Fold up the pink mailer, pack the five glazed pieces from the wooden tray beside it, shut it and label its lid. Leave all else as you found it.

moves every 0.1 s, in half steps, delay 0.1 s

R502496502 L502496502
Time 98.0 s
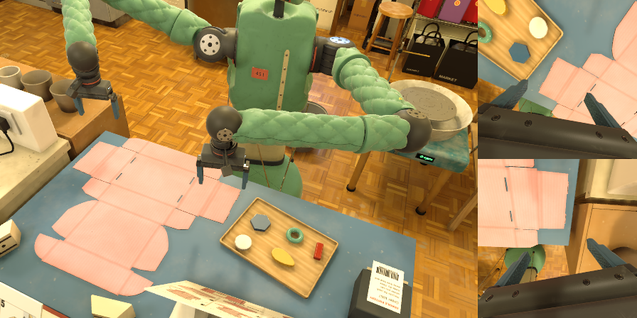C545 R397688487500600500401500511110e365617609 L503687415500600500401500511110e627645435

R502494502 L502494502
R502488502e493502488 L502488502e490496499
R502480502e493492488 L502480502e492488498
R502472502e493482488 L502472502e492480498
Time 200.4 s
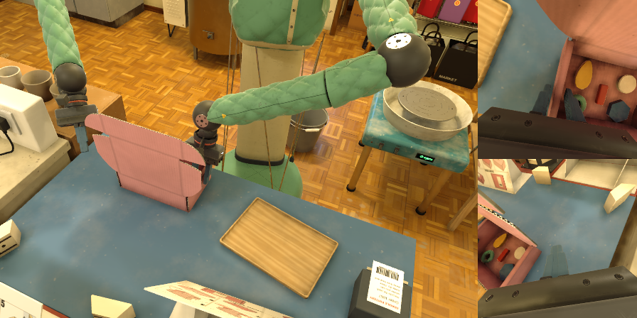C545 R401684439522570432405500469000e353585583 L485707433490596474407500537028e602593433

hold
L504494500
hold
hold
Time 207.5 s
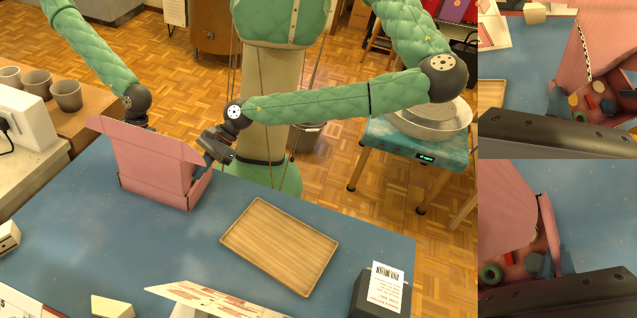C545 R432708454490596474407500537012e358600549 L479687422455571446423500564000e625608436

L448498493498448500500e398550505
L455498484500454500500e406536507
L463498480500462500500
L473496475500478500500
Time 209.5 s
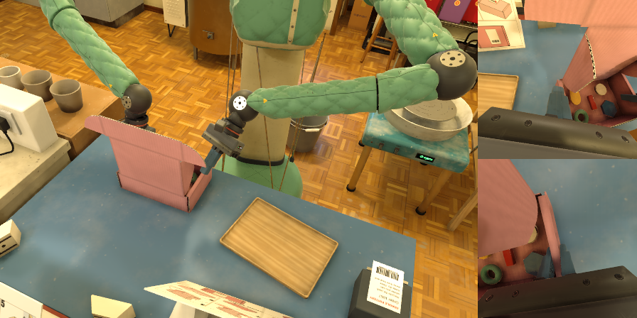C545 R432708454490596474407500537012e358600549 L489682420452571449427500569000e635603436

hold
L502500500
hold
hold
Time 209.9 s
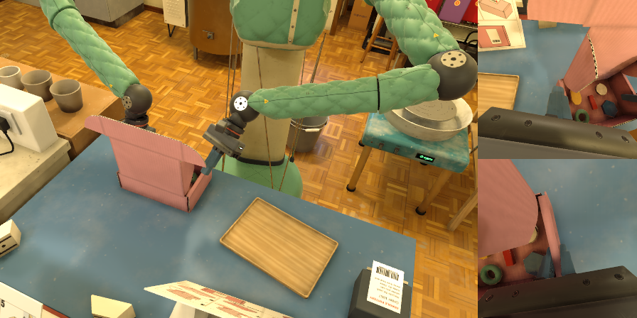C545 R432708454490596474407500537012e358600549 L490682420452571449427500569000e635603436

R500512500500500500510 L504458538
R498500500500500500514 L504416570500498500510e498464494
R498484500 L497390566502494496509e481432487
R500466500 L490382541506488492540e457418486
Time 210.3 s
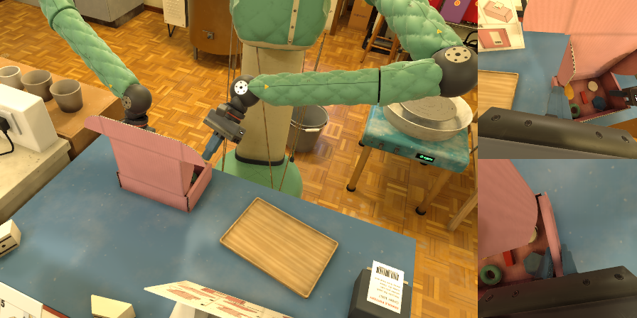C545 R431706453490596474407500537026e357599550 L489665431454573448425500566007e634595435

R502438502 L478384499509484488540e447412487
R504412502 L468394464511482487540e437418489
R502388506 L459410434511480485540
R500372508500498500505 L452428418511480485540
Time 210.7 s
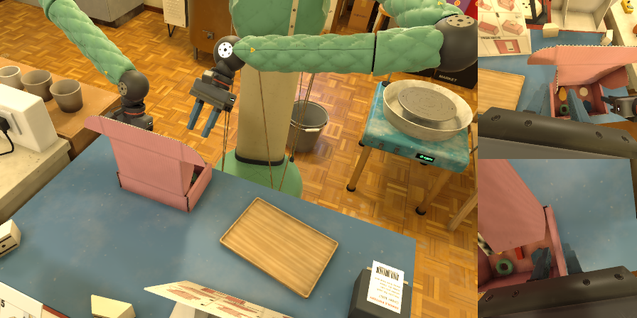C545 R431690454490596474407500537026e356593555 L482647423467580449418503557059e623577433

R498364508498498502500 L452442414511480487540e420460498
R496360504494498506533e493470528 L460454420509480488528
R493366488492498508500e497470510 L471466439509482488500
R490372466492496508538e501474488 L482474459509484488500
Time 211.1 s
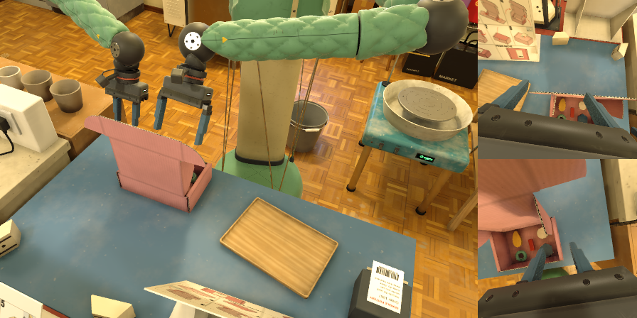C545 R430661454487595470406499535059e354586562 L474637406482586452411507545107e609569432

R483386435493496510500e504480462 L493488478506490492500
R477406411491498511527
R477426401490498509500
R477448407490496509500 L504496502
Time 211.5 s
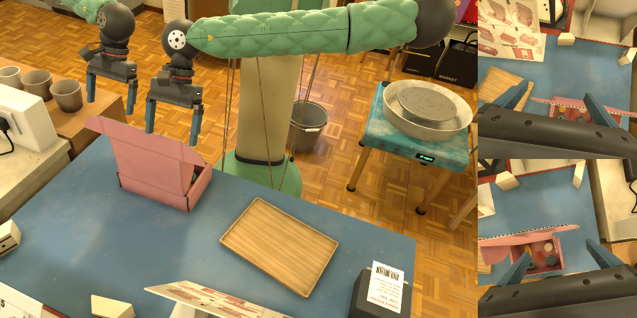C545 R424640434482591463406494533107e355582554 L472636403488588454409509541107e605568433

R480462425491496511500
R485470445491498511500
R493482472
hold
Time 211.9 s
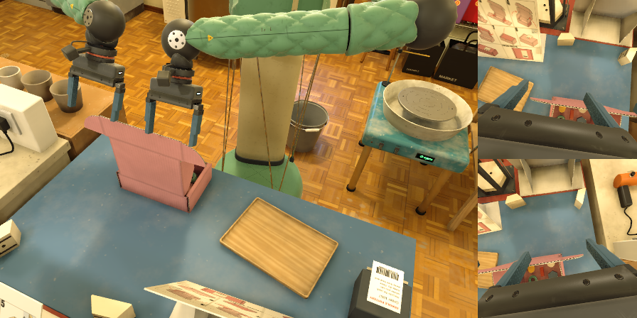C545 R421635423478588459406491532107e357582547 L472635403488588454409509542107e605568433

hold
hold
R502526498498498500500e503504488 L502526496500498500500
R502552494 L500552492
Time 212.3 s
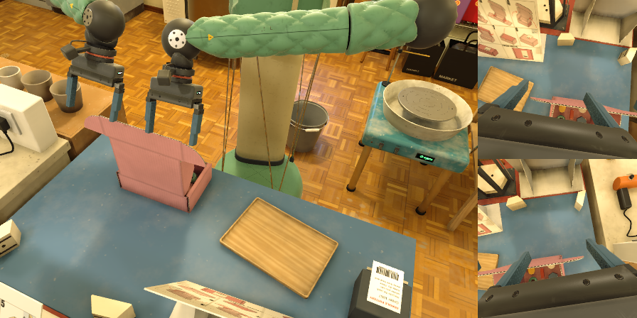C545 R421639423478588458405491531107e357582546 L472639403488588454409509541107e604569432

R500556494498500500500 L498558492
R502544500498500502500 L500542500
R511528521494500504500 L511526523494500502500
R520510545488500505500 L520510545488500505500
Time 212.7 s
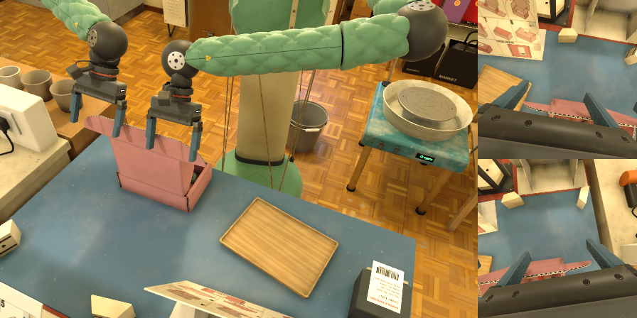C545 R422648423477587456406490531107e357585546 L472648403488587453409509540107e604575432

R525502561480502509500 L527500561478498509500e510500499
R529502567473502511500 L529502567473498511500
R530508569473500511500 L530508569473500511500
R532518568475500511500 L530520569476498509500
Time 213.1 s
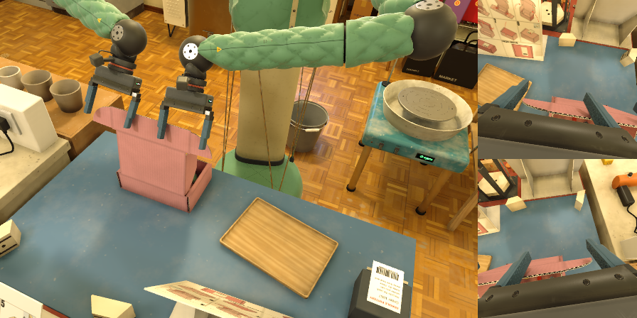C545 R428649439470574440407490534107e355587557 L478649419482575436408510538107e608575432

R532528570480502509500 L530528569480496507500e496528498
R532538570490504505500 L530536571488496505500e490526499
R532550572498504502500e500508502 L532548572496496502500e488536501
R532560572504504500500e502516498 L534558572504494500500e490548499
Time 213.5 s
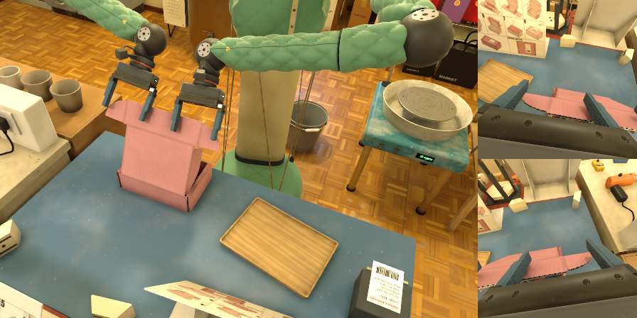C545 R433657452467569436408490537107e354589561 L483657432481569430407510535107e608580432

R530566569512506493500 L532568568514494495500e492554500
R525568559519508489500 L525568559524492493500e492556502
R521572549525508487500 L521572549530492490500e496562504
R518576539529508484500 L518574539532492492500e500560506
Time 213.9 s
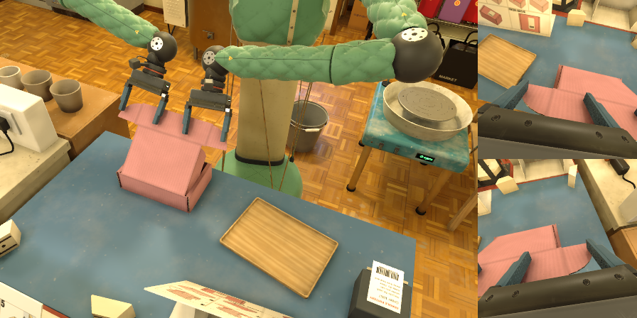C545 R438672465469579447409492541107e355593560 L489672445488580441405509531107e607592432

R516582535531508482500 L518580535532494492500e506560506
R514578529527506483500 L513576527532494494500e508560508
R509572522523504485500 L511574521528494495500e506556508
R507562516517504487500 L509562514520496497500
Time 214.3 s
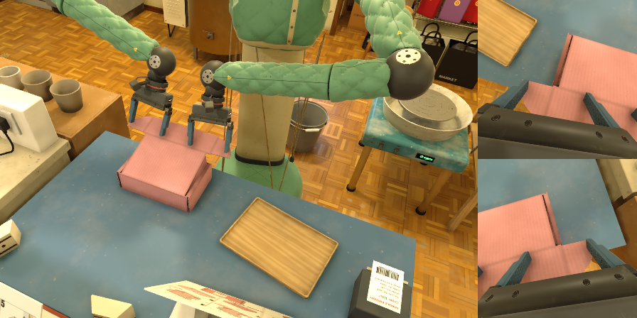C545 R440689471477591465410494544107e356596557 L491689450494591460404506528108e609604434

R505548510512502491500 L504548508512498499500
R502534506506500496500 L504534506508498500500
R502514504 L504514504
R502502502 L502504502
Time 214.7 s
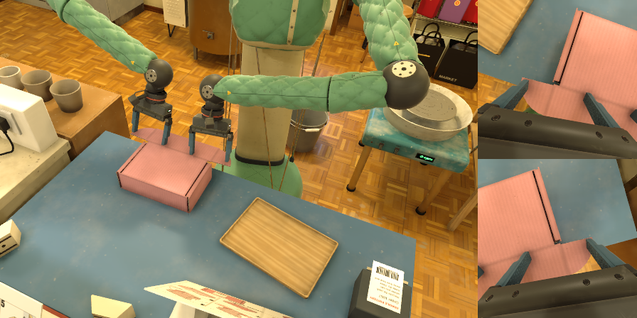C545 R440697472481594470410496544107e356598556 L492698451495594466404505527107e610610435

R502496502500500500500
hold
L502496502
hold
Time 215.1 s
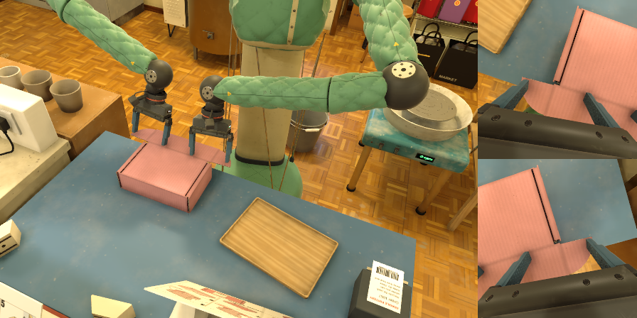C545 R440697472481594471410496544107e356598556 L492697451495594466404505527107e610610435

L500496502
R502496500
hold
L502496502
hold
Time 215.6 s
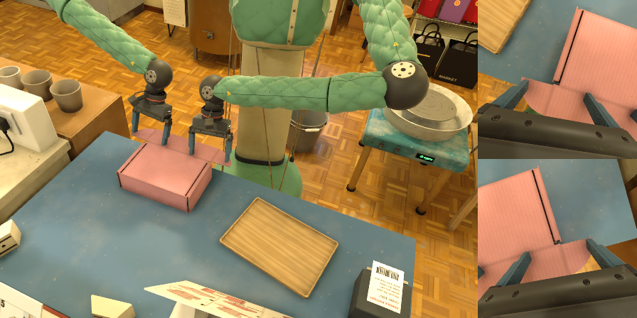C545 R440697472481594471410496544107e356598556 L491697451495594466404505527107e610610435

hold
R502504502495500490500 L502504502505502512500
R502512502491500478500 L504512500507504524500e550526507
R502514502487500473500 L504514502508502530500e561534511
R504512502487500473494 L502512502508500530497e559538513
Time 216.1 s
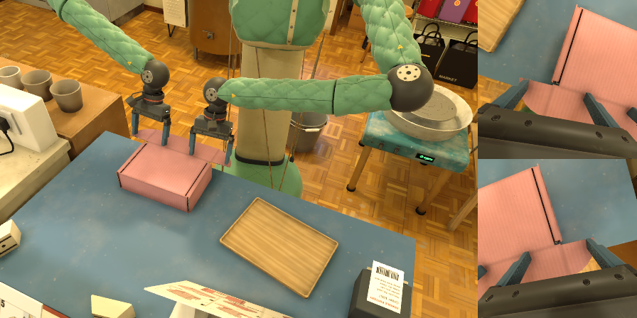C545 R440699471491594466411507544107e355596563 L491699451484594469404493529107e619614436

R504512502487500473500 L498514502510500530500
R506512498485500473489 L496514502510500530491
R508512498485500473500 L494510504510500530500
R510510499487502473494 L494512506509500528495
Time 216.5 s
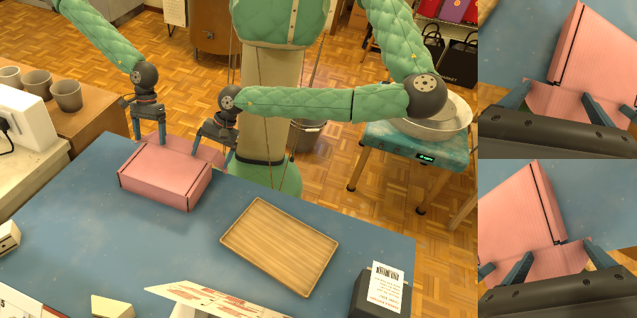C545 R441702471512589456415532542096e354594571 L490702452462589476409469527098e631623441

R508508500489502477500 L494508504507498526500e535538520
R510508497489502479494 L492506504507498524494
R510506497489502481500 L492506504507498522500
R510504497491502482496 L494504504505498520495
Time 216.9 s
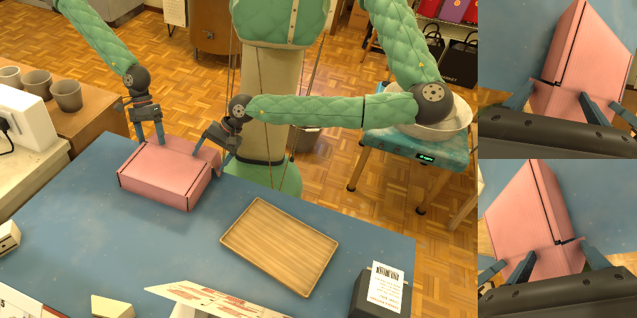C545 R443704470524583449422548540085e353594576 L489704452449583479415454524087e639631445

R510502497491502484500 L494502504503498518500
R508502498493504488500 L496502504503498514500
R506500500496502494500 L498500504502498508500
R506500500498500498500
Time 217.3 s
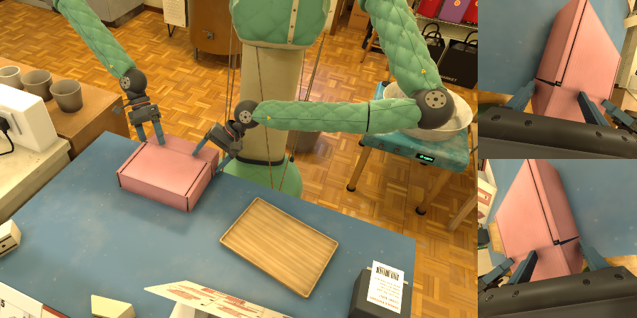C545 R444704470532577444428558538081e353594577 L487705453440577481421443521082e643637449

L500498502
hold
R504498502500500500500
R504500502498500496500 L500500502502500504500
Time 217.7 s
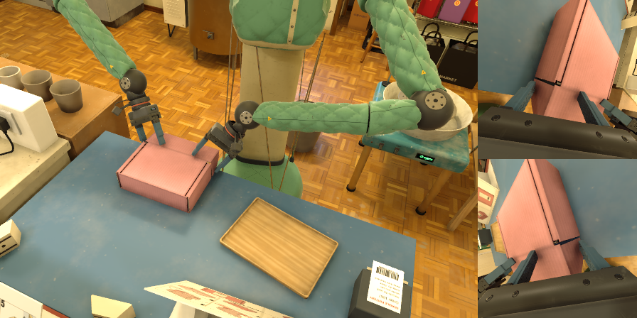C545 R444704470532576444428558538081e353594577 L487705453439577481421443521082e643637449

R504504502498500494500 L500502502502500508500
R504506502498500496500 L500506502502500508500
R504510502 L502510502e496504500
R504512502 L502512502
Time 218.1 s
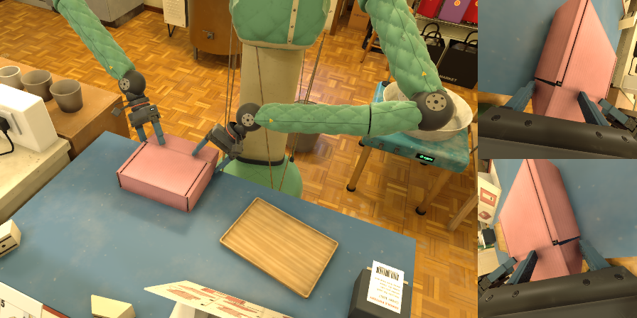C545 R444705470535574443431562537081e353594578 L487705453436575482423439520083e645639450

R502512500502500500500 L500512502
R502512500500500498500 L500512500502500502500
R504514498500500496500 L500512500502498506500
R504512498500502494500 L500512500504498506500
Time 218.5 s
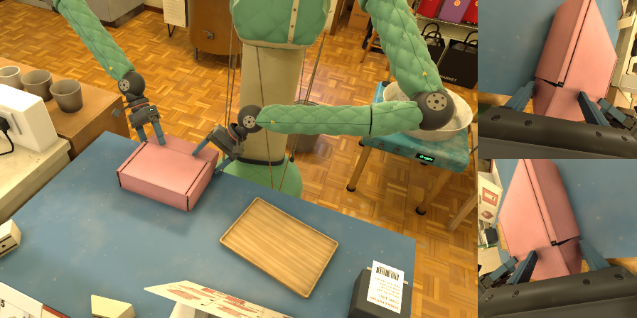C545 R445706470538572442432564536082e353595578 L487706453433573483426436520083e647640452

R504512498498502494500 L500512500504498506500
R504512498498502496500
R504510498500502498503 L498508498500498500503
R502506498502502502500 L500506498500498498500
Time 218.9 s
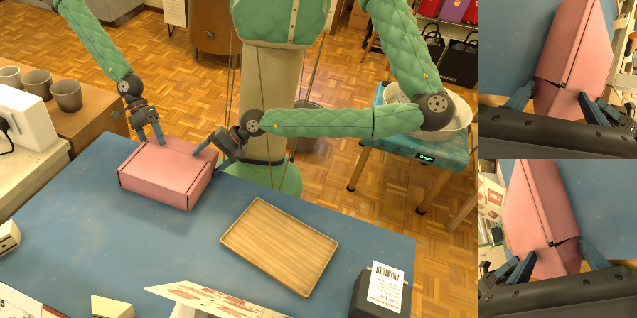C545 R445706470541569440435568534083e353595578 L487707454430570484429433519084e648642453

R500502498504502504500 L502502496500498494500
R502500500504502504497 L502498498498498494497
R502498502 L504498502
hold
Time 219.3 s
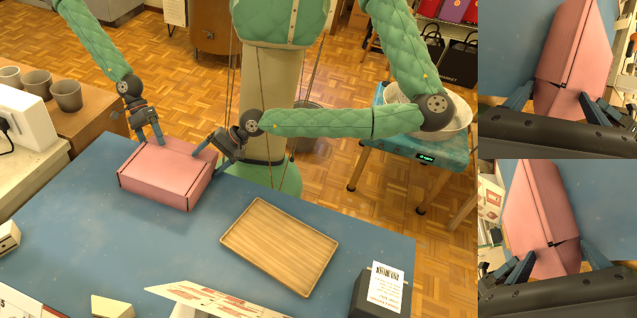C545 R444706470540570441435567536086e353595578 L487706453431571484427434519087e648642453

R502502502500500504500 L504502502
R502506500496500504500 L502506502494500500500
R502510500490500507500 L502510500490500503500
R502512500488500509500 L502512500486500503500
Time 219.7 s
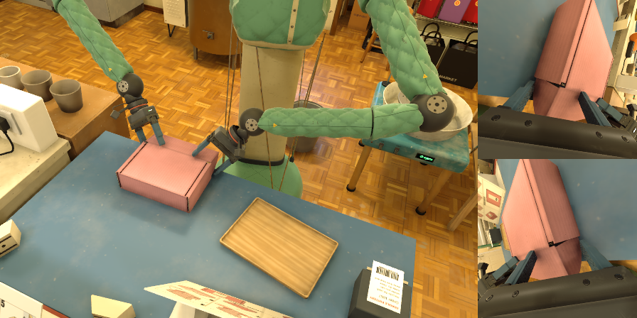C545 R444706470539569439433567533085e353595579 L487707453430569481429433521086e649644454

R500512498488502507500 L502512498486500501500e494518508
R500512496
R500510496500502504500 L500510496
hold
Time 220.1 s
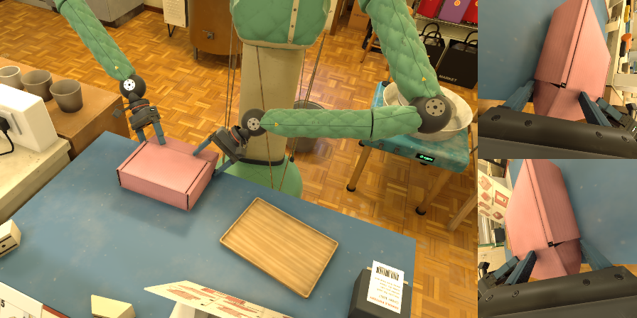C545 R444707469538566435432568529085e354597579 L487707453428566477430433525086e649646456

hold
L502510500498498496500
R498510500503502510508 L504508500495498490509
R492508502505504526500 L510506495487498479500
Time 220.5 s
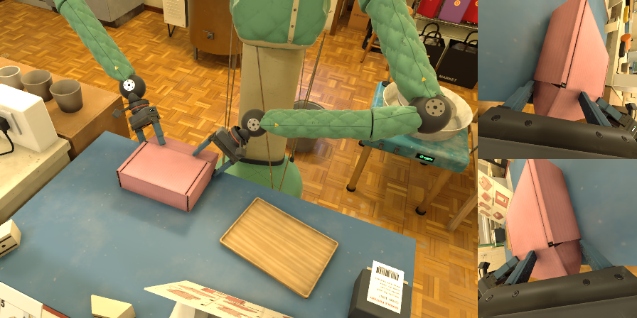C545 R444707469537566434432567529091e354597579 L487707453429566476430434526086e649647456

R488504503508504532500 L514506493482498471500
R494504502505502522500 L510504495487500481500
hold
L506508500
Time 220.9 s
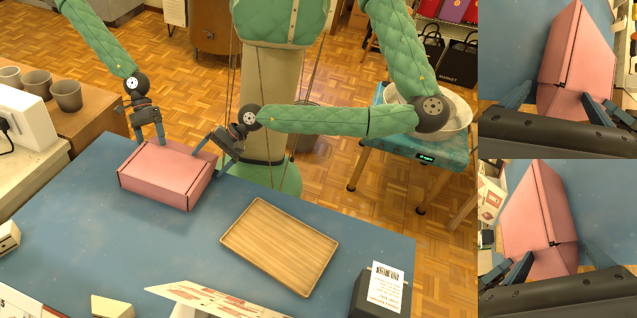C545 R443706470527571435424558530094e354597578 L488706452436571471423444530097e646644453

hold
L506508500500498494500
hold
hold
R494504500497506526500 L506504496479496483500e465492486
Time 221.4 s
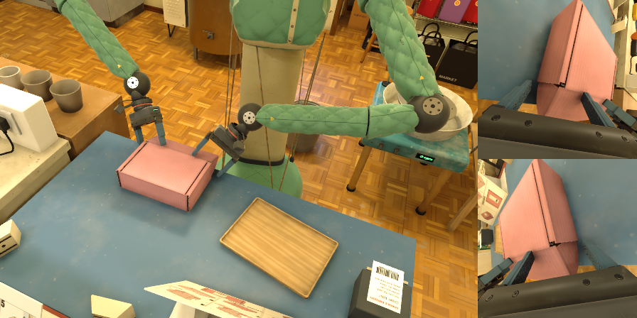C545 R443706470528571435424558530094e354597578 L488707452436571471423444530097e646644453

R490500499492510546500e502522464 L508498494461492472500
R490496501491512555500 L508496496454488468500
R492496500493514554500 L506494496456486468500
R496496502495516550500 L506496500462486470500e423498484
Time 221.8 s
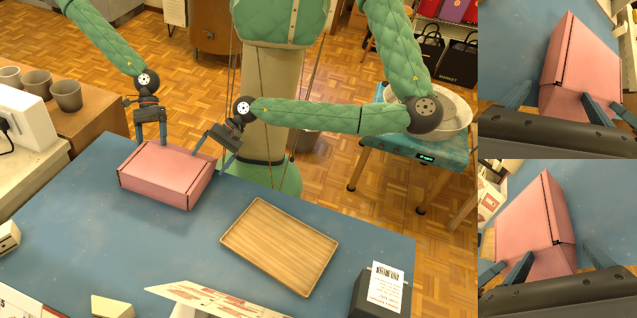C545 R442704470504569428413537531094e354601572 L489704451450570449414464536096e636645451

R498494504498514542500 L506496500468486472500
R503480510501510528500 L504500500481492481500
R507462512505504514491
R511446489518500501500 L504506500498498494500
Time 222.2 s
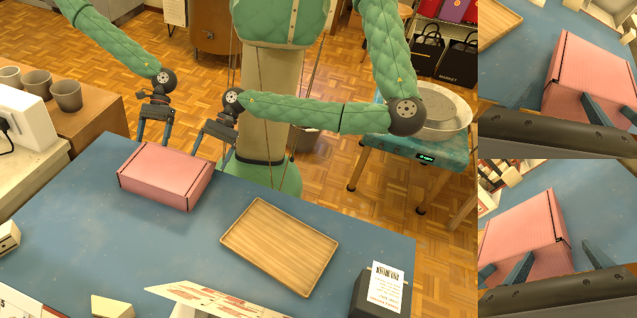C545 R442701471483566427409518538093e356605567 L490703451462566435408482535095e628644449

R516442463536498494500
R525456439544496492500
R538474424546494490500e513498403
R546486416549494487500e524506379
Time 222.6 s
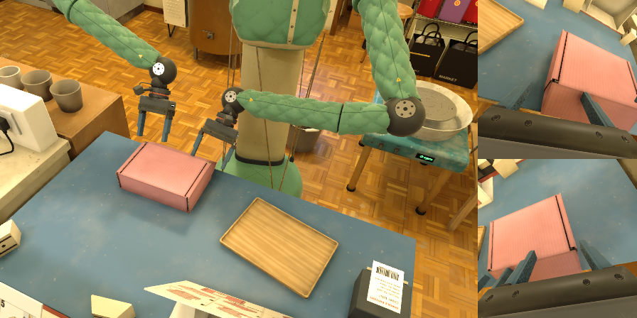C545 R447691459488585449409511539084e357603556 L490703451463565434408483534096e628644449

R550488413551494487500e531504368
R548496423549496487500
R543502432549496487500
R534514454551494487500
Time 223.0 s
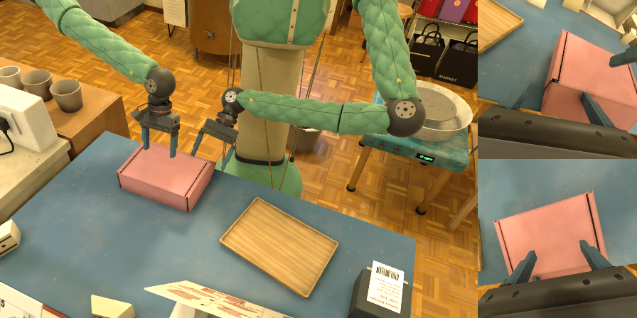C545 R457691442497599484408504539084e365604530 L490703451463566434408482535096e627644449

R521526481549494487500
R512532499536496490500
R504530504516498495500
R502530504504500500500 L502502504499502484500
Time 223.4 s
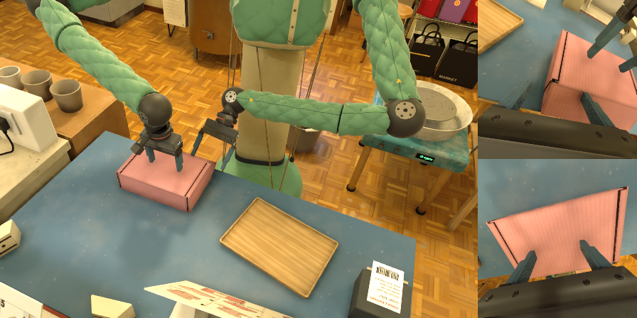C545 R459696439504599509407500536084e370608519 L490703451463566434408482535095e627644449

R502532506 L505494512498504466500
R502528506e507510488 L509506522498504466500e449476483
R502528506 L514532529e468504500
L513550525500500492500e488524509
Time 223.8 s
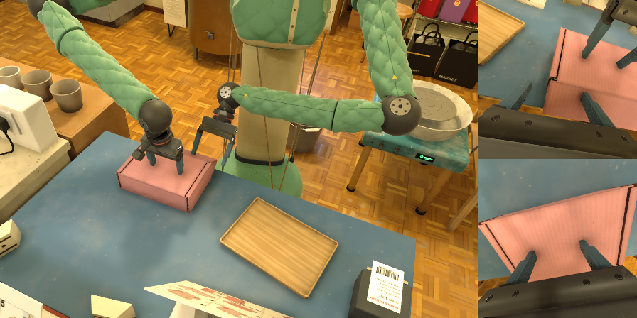C545 R460699440504600509407500536084e371608518 L491703455472570434407498537095e621641447

L509548514e493524510
L502540500
L497532484
L493524474
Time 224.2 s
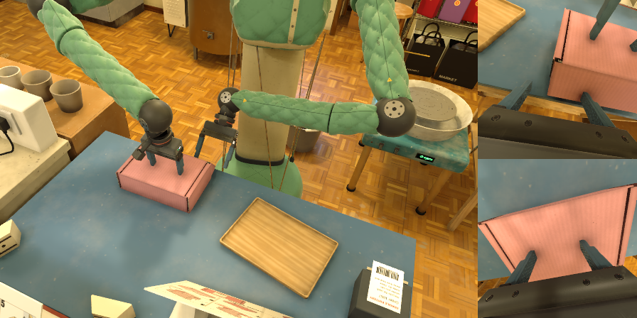C545 R459699439503600509407500536084e371608518 L491711457473570434407498537095e620645449

L493514472
L493502472e490490495
L493498474e490488493
L493496478
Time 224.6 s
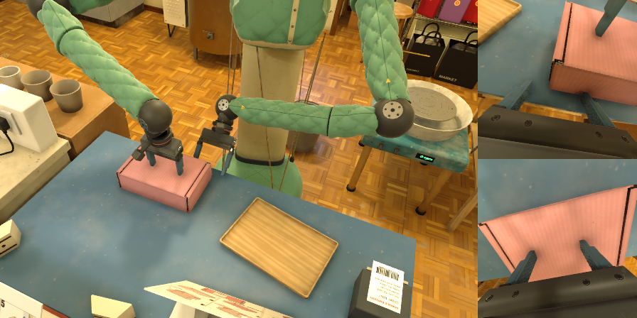C545 R459699439503600509407500536084e371608518 L490714452473571435407499538095e619644448

L495496482
hold
hold
L499496488
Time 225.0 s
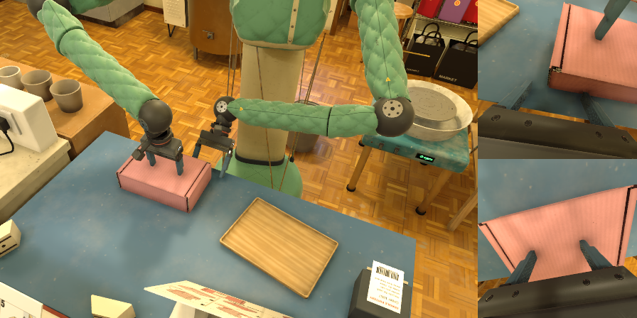C545 R459699439503600509407500536084e371608518 L489714451473571435408500539095e619644448

hold
hold
L504494498
L509492512
R504510508 L513474527e500500500
